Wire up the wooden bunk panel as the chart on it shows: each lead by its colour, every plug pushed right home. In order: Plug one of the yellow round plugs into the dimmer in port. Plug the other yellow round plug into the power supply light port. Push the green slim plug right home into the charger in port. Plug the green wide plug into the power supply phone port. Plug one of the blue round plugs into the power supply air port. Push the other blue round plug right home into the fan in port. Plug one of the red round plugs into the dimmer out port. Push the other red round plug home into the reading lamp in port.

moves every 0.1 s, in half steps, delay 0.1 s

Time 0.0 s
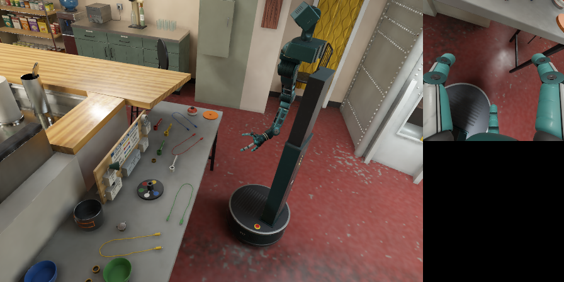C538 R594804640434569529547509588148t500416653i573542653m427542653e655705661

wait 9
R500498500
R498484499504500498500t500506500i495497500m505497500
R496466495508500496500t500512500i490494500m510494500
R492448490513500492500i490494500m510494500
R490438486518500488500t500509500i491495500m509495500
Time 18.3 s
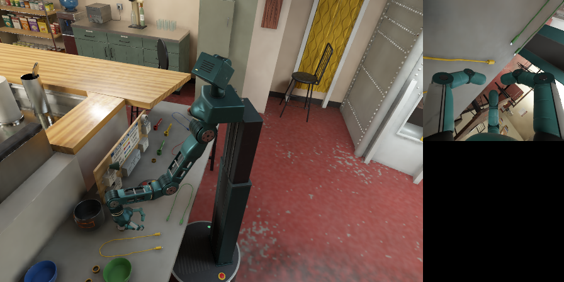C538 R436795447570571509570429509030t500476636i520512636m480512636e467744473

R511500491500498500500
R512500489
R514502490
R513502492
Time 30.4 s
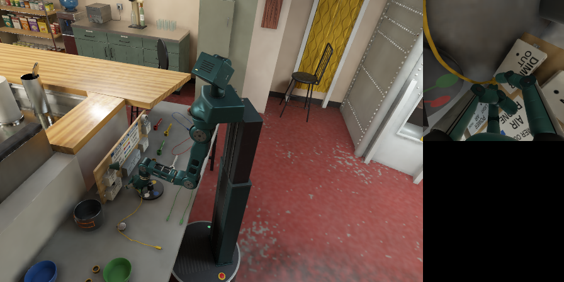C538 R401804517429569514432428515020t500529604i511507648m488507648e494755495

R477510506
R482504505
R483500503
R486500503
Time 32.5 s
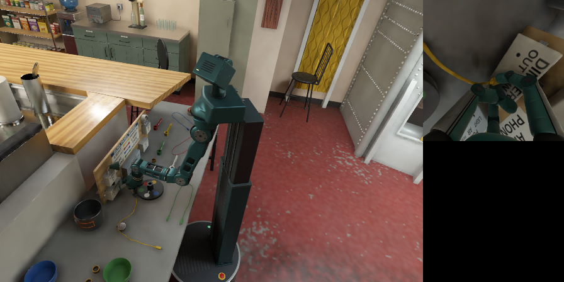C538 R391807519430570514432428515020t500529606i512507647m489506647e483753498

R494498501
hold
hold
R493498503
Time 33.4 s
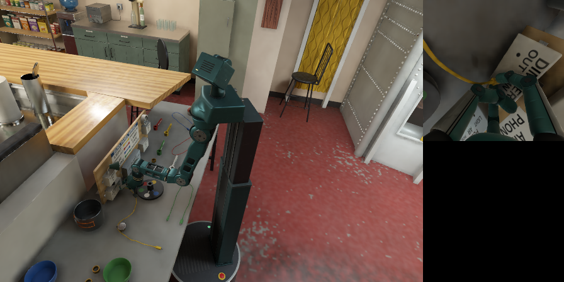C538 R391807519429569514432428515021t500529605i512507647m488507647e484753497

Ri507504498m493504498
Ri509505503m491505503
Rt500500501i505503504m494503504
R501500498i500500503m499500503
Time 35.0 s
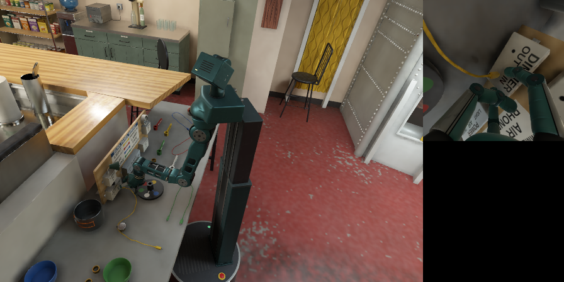C538 R395802518429569514433428515044t500529606i528516654m475514654e488754497

R545430475502486501500
R534436460503474502500
R515450441505456503500
R500466423507440504500i499499500
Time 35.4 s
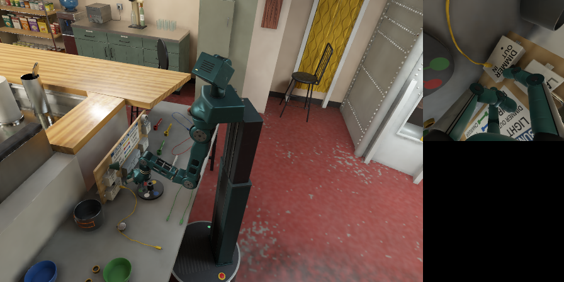C538 R404788513427568509432427508040t500529606i525514652m476514653e495755495

R494478412510428507500
R492484404509422508500
R497488402510418507500
R502490403508418506500
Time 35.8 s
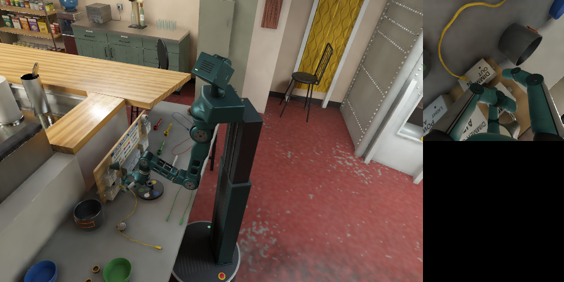C538 R403782495428566477440425472040t500529606i524514652m476514653e495755494

R511494404508418506500
R516496403508418506500
R524500406508416503500
R529506409509414501500
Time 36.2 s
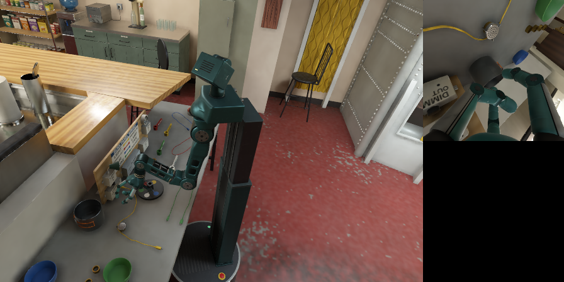C538 R406781473449566444470426439040t500529606i524514652m476514653e491755493

R536510413509414501500
R543514416507414500500
R552520422507414497500
R556524427507414497500
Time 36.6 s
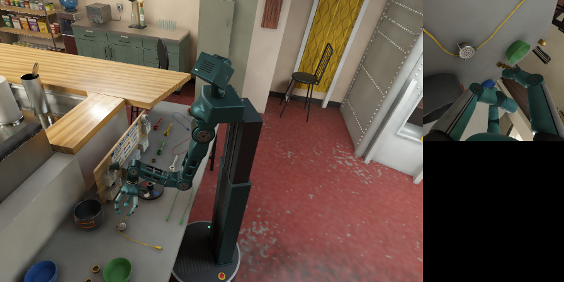C538 R414783454490570429513430429040t500529606i524514652m476514653e484753490

R561530433508414496500
R567534439509414494500
R571538446508414491500
R574542453508416491500
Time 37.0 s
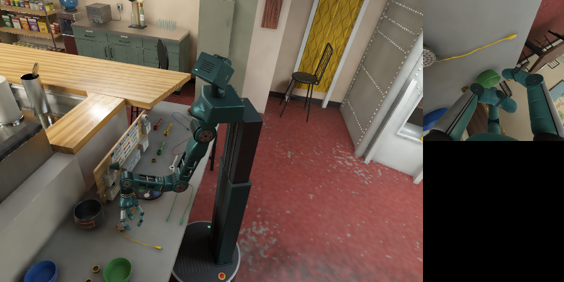C538 R428789440534573441550433446040t500529606i524514652m476514653e479751484

R573542462508422491500
R568538473508430491500
R552528484506448492500
R534520492503466495500
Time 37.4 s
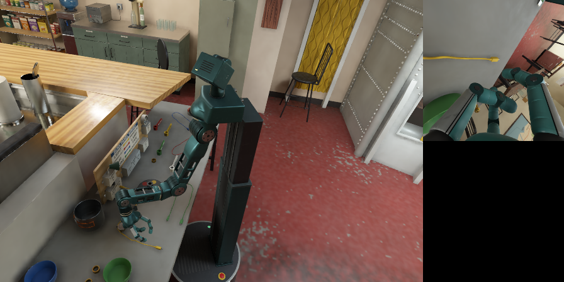C538 R444798433564572474568431476040t500529606i524514652m476514653e477749476

R517510497501484498500
R506502499
hold
hold
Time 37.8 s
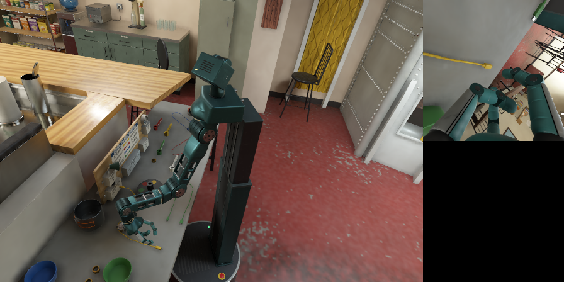C538 R449800432569571486570430486040t500529606i524514652m476514653e477749474

hold
hold
hold
R507514497500502500500
R514530493501504498500
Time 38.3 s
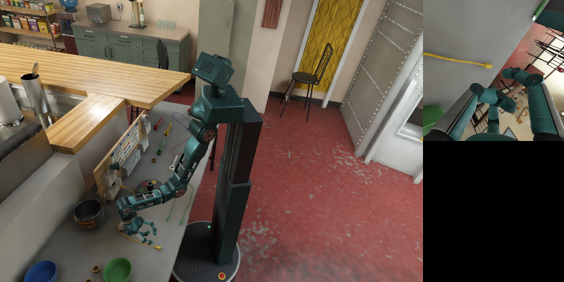C538 R449800432569571486570430486040t500529606i524514652m476514653e477749474

R522548488501504498500
R523556487500506500500
R521552490
R515540495
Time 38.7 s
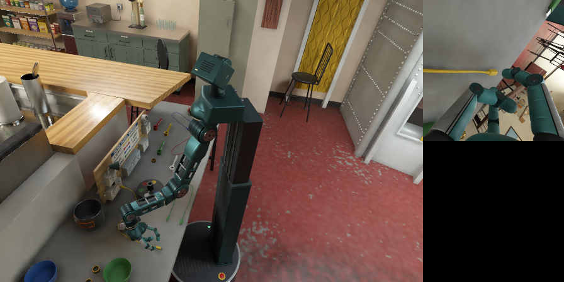C538 R454810430569570484568429483040t500529606i524514652m476514653e479750474

R508526498
R503516499
R500508500
hold
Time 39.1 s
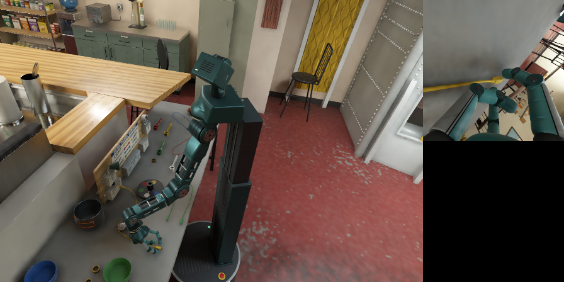C538 R455815429569570484568429483040t500529606i524514652m476514653e480750474

R500500500
hold
hold
Ri493496501m507496501
Ri485491493m515491493
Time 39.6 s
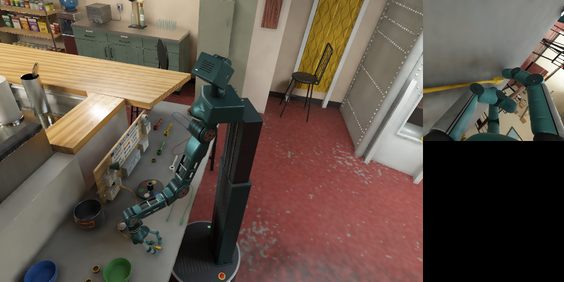C538 R455816429569571484569429483039t500529606i524514652m476514653e480750474

Ri485491493m515491493
Ri485491492m515491492
Ri486492491m514492491
Ri486492491m514492491
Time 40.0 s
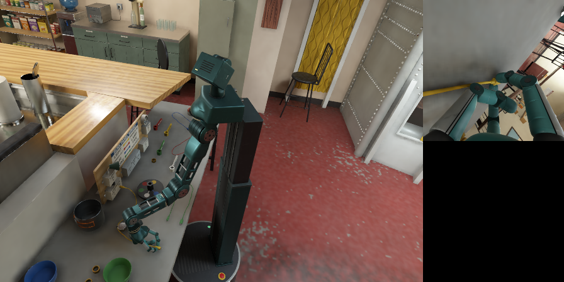C538 R455816429569571484569429483021t500529606i512507648m488507649e480750474

hold
Rt500500498
Rt500499497
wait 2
R500496500
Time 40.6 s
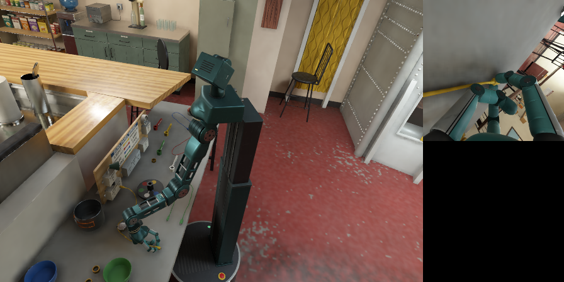C538 R455816429569571484569429483020t500529603i511506648m488507648e480750474

R500490500
R500476500500502500500
R497462501500504500500
R487446501500512500500
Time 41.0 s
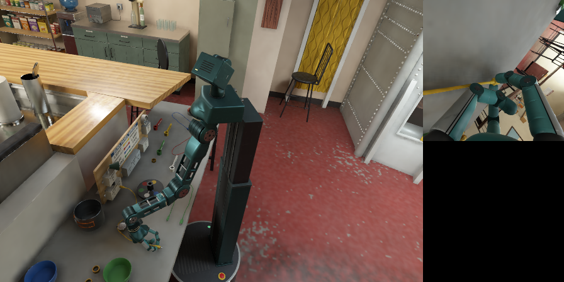C538 R455812429569571483569429483020t500528603i511506648m488507648e480750474

R476436501498524499500
R458432501498540499500
R444430501500552500500
R429430499499562502500
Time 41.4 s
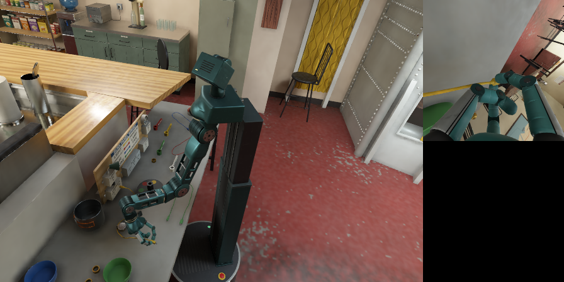C538 R448799429563571468564429469020t500528603i511506647m488507648e480750476

R420432498497566505500
R410436495492568509500
R402438495490566512500
R395440495490566512500
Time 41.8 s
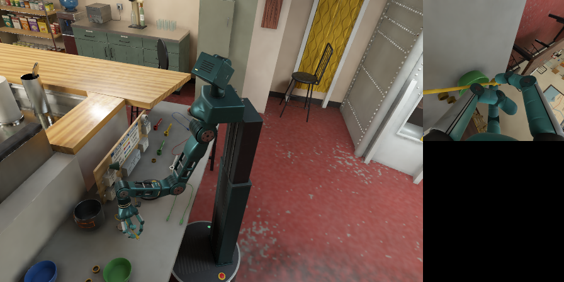C538 R430785428537571441546430445019t500528603i511506647m488507648e475749478

R391440498491566511500
R391442498491564506500
R391440498489560505500
R392436500489552505500
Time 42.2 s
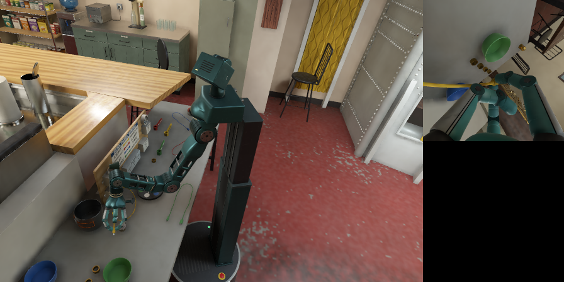C538 R407773427501568427522428434019t500528604i510506647m488507648e468746478

R393430506489544505500
R394426509492536504500
R395422510494530506500
R405418514494528506500
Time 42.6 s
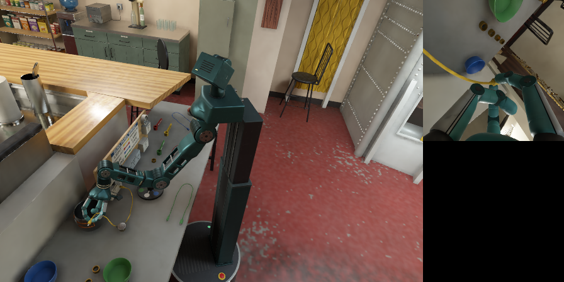C538 R384758428477563426504424435020t500528603i510506647m488507648e456739477

R417414517493526510500
R442410522491524518500
R464408529488524526500
R487406534485524531500
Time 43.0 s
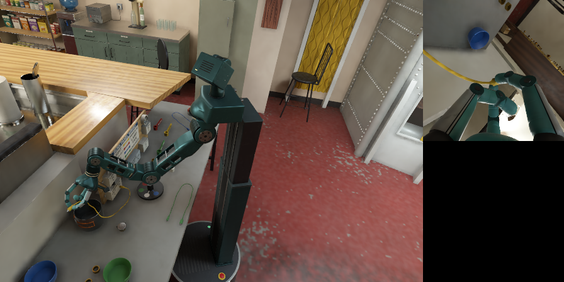C538 R368739432458555428500421439020t500528603i511506647m488507648e445729476

R500406536484522532500
R504414534486518529500
R502424530488516526500
R500446522491512518500
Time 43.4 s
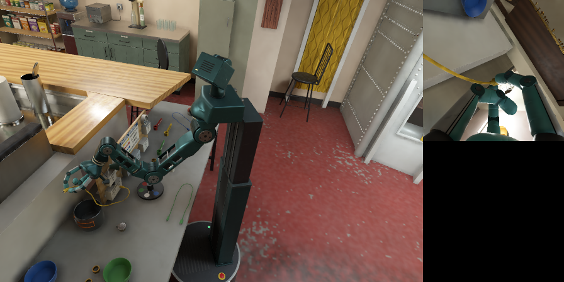C538 R366720439437537431509416447020t500528603i511506647m488507648e448732479

R500464514493508510500
R498482506497504505500
hold
R500500500
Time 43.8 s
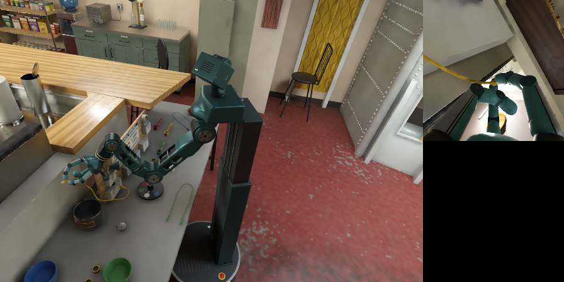C538 R366713442431530434512414450020t500528603i511506647m488507648e448733480

hold
hold
hold
hold
R508500513499502504500
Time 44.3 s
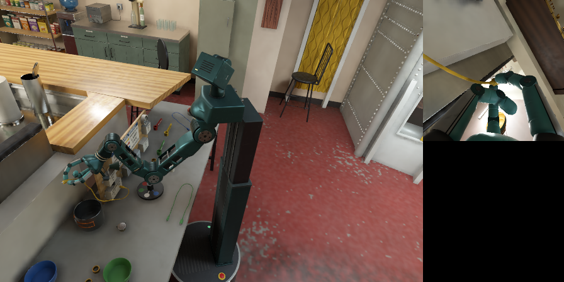C538 R366713442431529433512414450020t500528603i511506647m488507648e448733480

R522500529497508508500
R540500553497514512500
R557500574495520516500
R572500591495524516500
